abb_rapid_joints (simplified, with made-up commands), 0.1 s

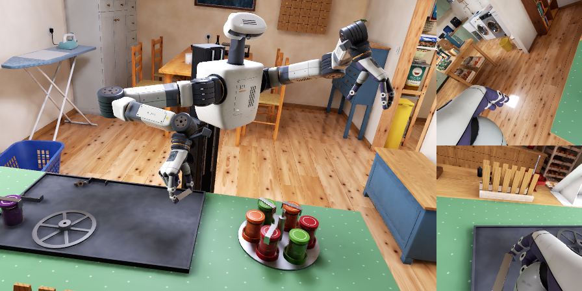R joints 100 125 -107 140 39 -78 112, 308 -539 116, 38 4 -92, 11 -99 0, 39, tips 15 10 124, 16 84 125, 6 45 63, -10 43 56, -22 42 51. L joints 110 6 -71 65 68 -98 55, 629 -19 415, 0 0 -100, -100 0 0, 96, tips 15 12 123, 21 -106 124, 4 -106 125, -13 -107 122, -28 -104 102. Torso joints 616. Base. Camera 920 -1146 684, -57 71 -42, 75 65 9
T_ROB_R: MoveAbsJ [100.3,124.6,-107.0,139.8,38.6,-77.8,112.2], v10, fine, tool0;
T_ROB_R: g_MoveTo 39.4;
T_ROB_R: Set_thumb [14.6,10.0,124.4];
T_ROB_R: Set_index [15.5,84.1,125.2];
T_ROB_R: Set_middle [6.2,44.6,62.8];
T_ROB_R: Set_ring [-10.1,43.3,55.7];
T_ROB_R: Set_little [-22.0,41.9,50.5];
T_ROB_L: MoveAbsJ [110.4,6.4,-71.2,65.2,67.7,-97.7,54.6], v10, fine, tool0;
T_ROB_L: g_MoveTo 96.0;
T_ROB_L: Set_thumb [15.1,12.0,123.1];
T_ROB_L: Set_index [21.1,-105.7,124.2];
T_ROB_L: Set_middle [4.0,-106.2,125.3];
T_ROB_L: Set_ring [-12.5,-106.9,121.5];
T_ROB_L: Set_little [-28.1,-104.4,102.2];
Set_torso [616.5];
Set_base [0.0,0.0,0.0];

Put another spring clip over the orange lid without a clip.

T_ROB_R: MoveAbsJ [102.2,120.5,-110.0,139.1,35.9,-69.9,114.6], v300, fine, tool0;
T_ROB_R: g_MoveTo 24.3;
T_ROB_R: Set_thumb [17.0,39.3,119.3];
T_ROB_R: Set_index [18.0,53.6,120.0];
T_ROB_R: Set_middle [6.2,44.6,62.7];
T_ROB_R: Set_ring [-10.2,43.5,55.6];
T_ROB_R: Set_little [-21.5,41.5,50.8];
T_ROB_L: MoveAbsJ [110.3,6.4,-71.2,65.2,67.7,-97.7,54.6], v10, fine, tool0;
Set_base [0.1,0.0,0.0];
